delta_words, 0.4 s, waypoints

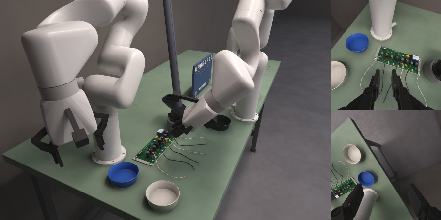R -202 367 486, 13 99 -3, -85 9 -52, 89. L 43 451 726, -67 72 20, 19 -10 98, 25. Camera 594, 0 47 89, 100 0 0

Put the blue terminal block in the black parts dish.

L left 39 down 25 away 49 tipnear 1 cw 13 tipleft 12 close 9
